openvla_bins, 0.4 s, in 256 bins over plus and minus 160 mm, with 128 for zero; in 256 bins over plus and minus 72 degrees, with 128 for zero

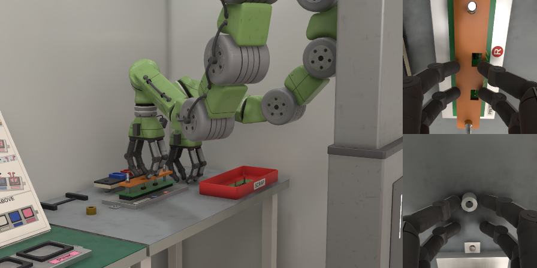R -45 127 1773, 1 99 15, 85 7 -53, 22, tips 18 -18 147, 18 20 147, -18 20 147, -18 -20 147. L -144 101 1603, 1 99 15, 85 7 -52, 19, tips 19 16 146, 18 -19 147, -18 -19 147, -18 19 147. Base. Camera 407, 0 -99 -15

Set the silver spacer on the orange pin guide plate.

128 128 128 128 128 128 19 128 128 128 128 126 127 128 127 127 128 130 127 128 143 130 128 128 128 9 128 134 131 128 120 133 128 121 132 128 135 132 128 128 128
